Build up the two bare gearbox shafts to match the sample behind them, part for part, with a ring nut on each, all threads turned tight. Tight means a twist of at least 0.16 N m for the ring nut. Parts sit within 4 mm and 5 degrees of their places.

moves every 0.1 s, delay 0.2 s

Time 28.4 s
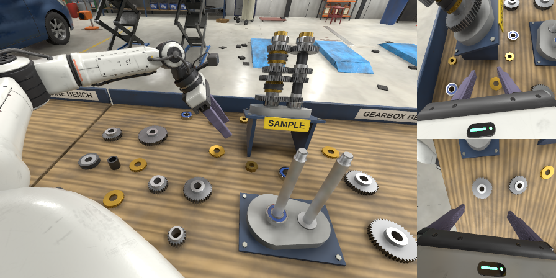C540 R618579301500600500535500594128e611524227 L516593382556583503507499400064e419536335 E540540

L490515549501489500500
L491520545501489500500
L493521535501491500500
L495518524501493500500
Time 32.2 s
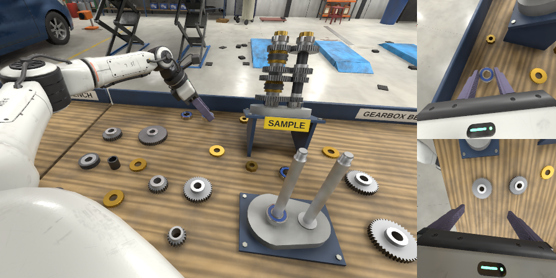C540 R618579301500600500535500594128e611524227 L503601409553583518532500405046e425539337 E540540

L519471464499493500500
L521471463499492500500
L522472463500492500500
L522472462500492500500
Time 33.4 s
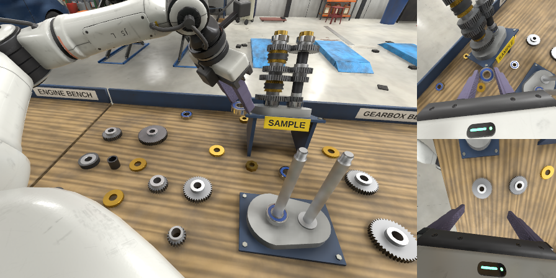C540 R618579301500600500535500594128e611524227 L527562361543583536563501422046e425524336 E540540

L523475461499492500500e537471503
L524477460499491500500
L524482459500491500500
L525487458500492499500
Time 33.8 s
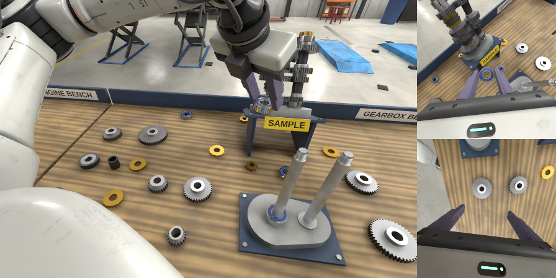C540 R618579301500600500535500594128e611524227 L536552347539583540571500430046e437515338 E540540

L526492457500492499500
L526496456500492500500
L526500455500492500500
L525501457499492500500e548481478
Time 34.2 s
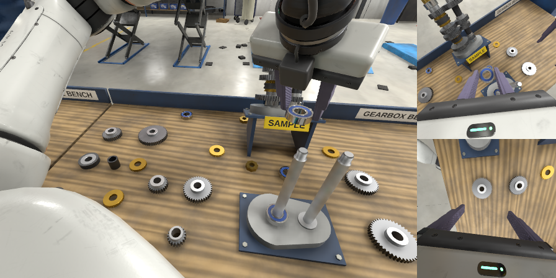C540 R618579301500600500535500594128e611524227 L547547328534583545580500440046e457504336 E540540

L521501465499494499500
L515501473500496499500
L508501486500498499500
L503500496
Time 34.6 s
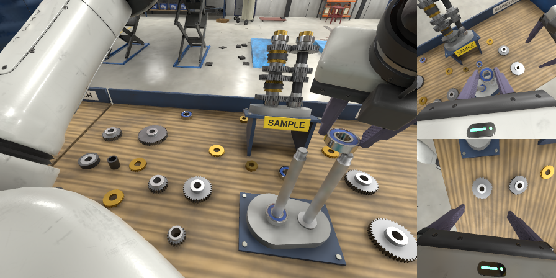C540 R618579301500600500535500594128e611524227 L556547311528583548586500449046e478496327 E540540

L500500500
hold
hold
L500506499
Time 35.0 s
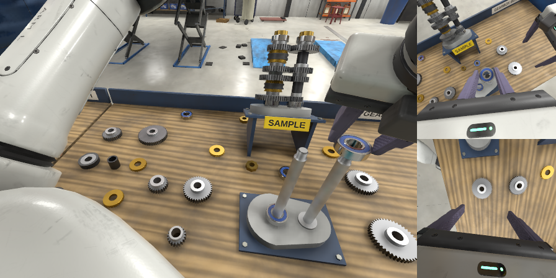C540 R618579301500600500535500594128e611524227 L558547309528583548587500450046e482495325 E540540

L500513499
L500516500
L500517500
L499520500
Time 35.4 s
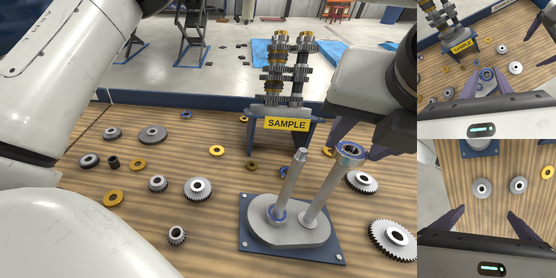C540 R618579301500600500535500594128e611524227 L558551309529583548586500450046e482497325 E540540

L500524500
L500532500
L500539500500499501500
L500542500
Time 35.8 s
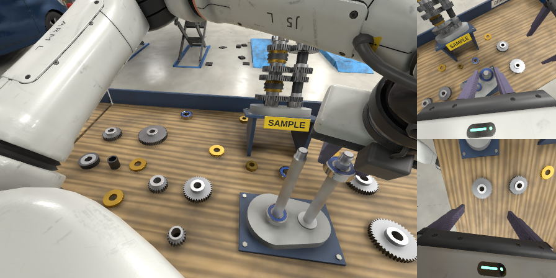C540 R618579301500600500535500594128e611524227 L558561308529583548586500450046e484500327 E540540

L500542500
L500541500
L500541500e508518503
L500541500e508517502
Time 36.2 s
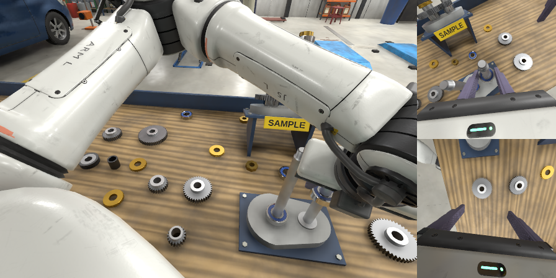C540 R618579301500600500535500594128e611524227 L558579308527583549587500451046e488508329 E540540

L500539500
L500530500
L500520500500500500510
L500510500500500500508
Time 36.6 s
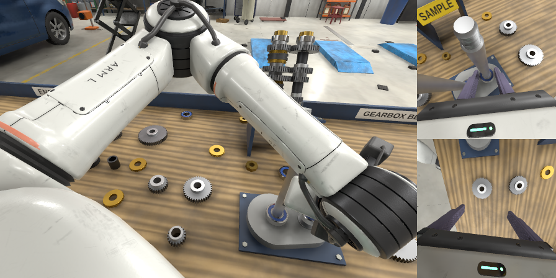C540 R618579301500600500535500594128e611524227 L558596308527583549587500450046e492517330 E540540

hold
hold
hold
L499500500
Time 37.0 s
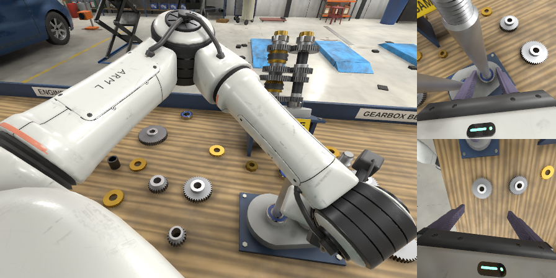C540 R618579301500600500535500594128e611524227 L558600308527583549587500451055e493520330 E540540

hold
hold
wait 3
L500484500
L500467500
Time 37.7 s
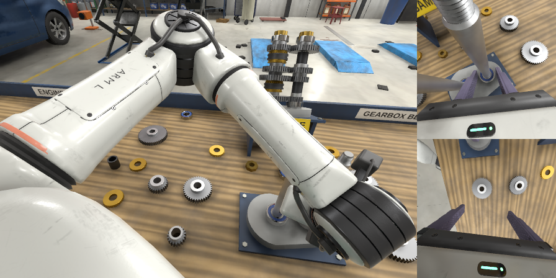C540 R618579301500600500535500594128e611524227 L558600309527583549587500450054e493520330 E540540

L500455500
L500449500e488472497
L500446500e487469495
L500446500
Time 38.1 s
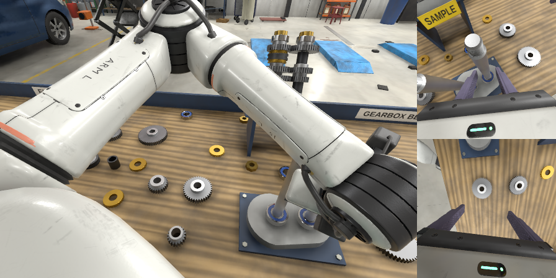C540 R618579301500600500535500594128e611524227 L558588308528583549587500450054e490514330 E540540

L500446500
L499447502500499500500
L492450507500498500500
L483457513499496500500
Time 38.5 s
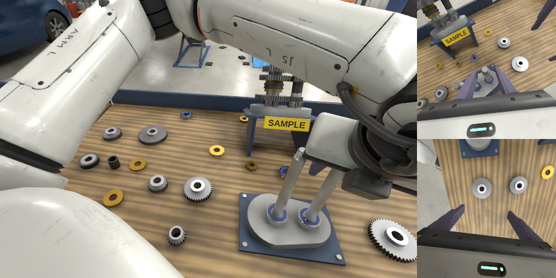C540 R618579301500600500535500594128e611524227 L558561309528583549587500450054e484500327 E540540

L472477523499493500500
L463499531499491501500
L459514533499491501500
L459520532499491501500
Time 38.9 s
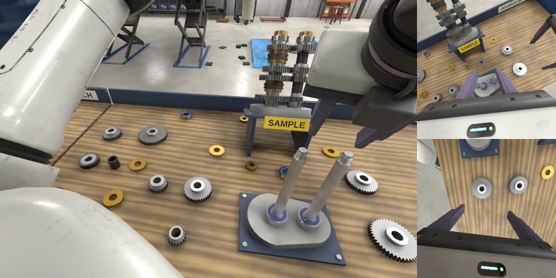C540 R618579301500600500535500594128e611524227 L551547314525584549590499456054e475496328 E540540

L460521532499491501500e461514512
L460522532499490501500
L460521532499490501500
L460522531499491501500
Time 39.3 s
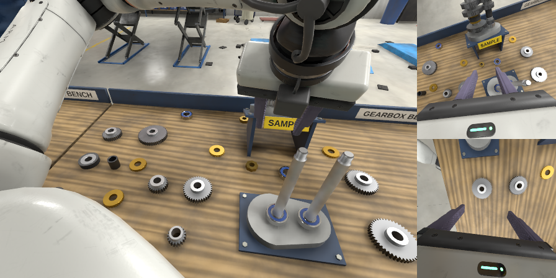C540 R618579301500600500535500594128e611524227 L533555328517585550595500468054e458503335 E540540

L460522531499491501500
L459521531499491501500
L460521532499491501500
L460521532499491501500e461518492
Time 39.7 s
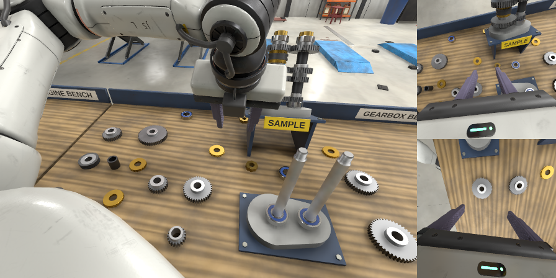C540 R618579301500600500535500594128e611524227 L515564342510586551598500481054e440512338 E540540

L460521531499491500500
L460520531499491500500
L460521531499490500500
L460521531499490500500
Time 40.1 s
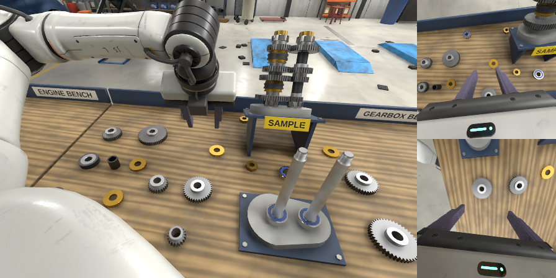C540 R618579301500600500535500594128e611524227 L498573356503587550600500495054e422521335 E540540

L460521531499491500500
L461521531499491500500
L461521531500491500500
L460522530500491500500
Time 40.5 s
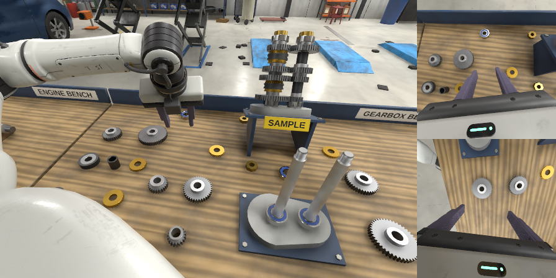C540 R618579301500600500535500594128e611524227 L480583370496588547600500509054e409530328 E540540

L461524529499491500500
L463525528499492500500
L470522524499493500500
L478517518500494500500
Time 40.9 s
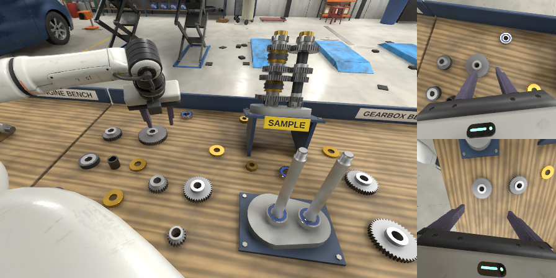C540 R618579301500600500535500594128e611524227 L463593383490589545597500523054e401535323 E540540

L488510509
hold
hold
hold
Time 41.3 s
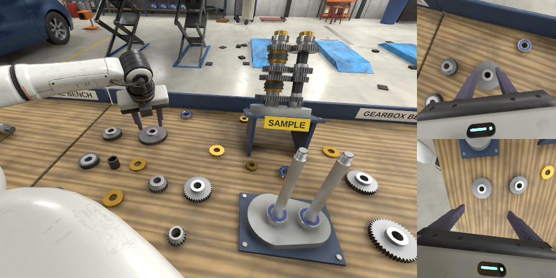C540 R618579301500600500535500594128e611524227 L453600391486589543595500531054e399536321 E540540

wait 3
L501500500
hold
L501500500
hold
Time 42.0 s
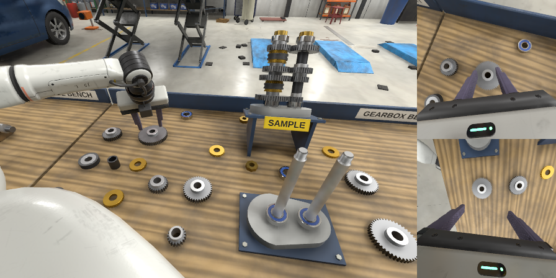C540 R618579301500600500535500594128e611524227 L453600391486589543595500530054e399536321 E540540

hold
hold
L500507500
L501513499
L501513499
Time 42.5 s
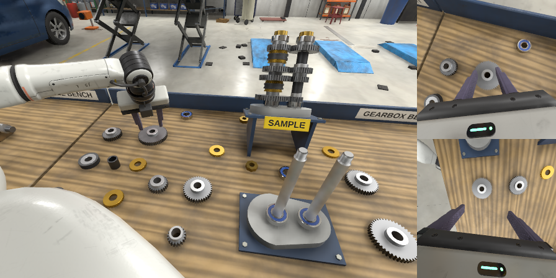C540 R618579301500600500535500594128e611524227 L453600391486589543595500530054e400536321 E540540

L501509500
L500505500
hold
hold
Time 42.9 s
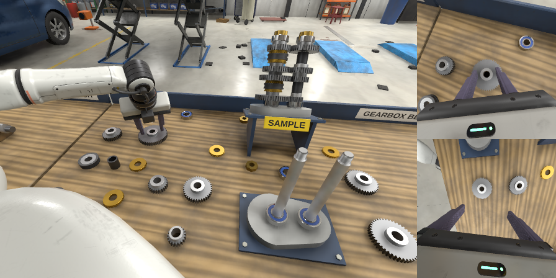C540 R618579301500600500535500594128e611524227 L454605391486589543595500530054e400536322 E540540

L500500500500500500460
L500500500500500500460
L500500500500500500460
hold
L500500500500500500463
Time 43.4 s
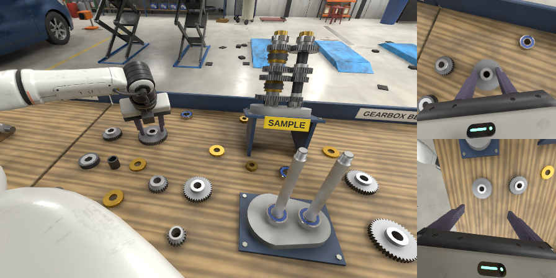C540 R618579301500600500535500594128e611524227 L454606391486589543595500530043e400536321 E540540

hold
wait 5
L501487500
L502473499
L508462495501501500500
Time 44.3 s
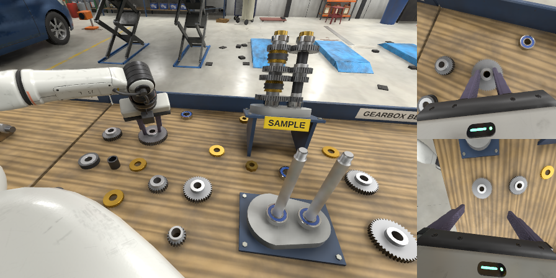C540 R618579301500600500535500594128e611524227 L453606390486589543595500531038e400536321 E540540

L515459487501503500500
L525462478501505500500
L532467471501506500500
Re500500499 L536471468501506500500e512488510
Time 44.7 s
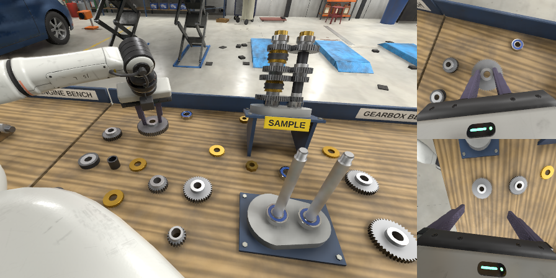C540 R618579301500600500535500594128e611524227 L458591387487589543596500528038e400535321 E540540

L536471468501506499500
L536470468501506500500
L536472467500507500500
L537471468500507500500
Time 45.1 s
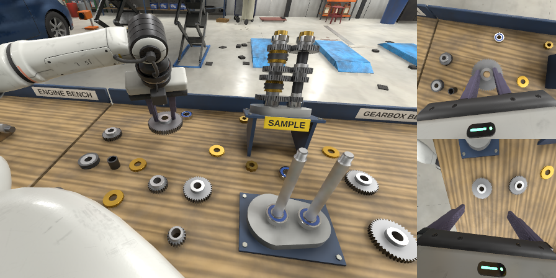C540 R618579301500600500535500594128e611524227 L473580373491589544598500519038e405531325 E540540

L536471468500506500500e527479514
L536470468501506499500e530476512
L536471467501507499500e532475510
L536471467500507500500e535473508
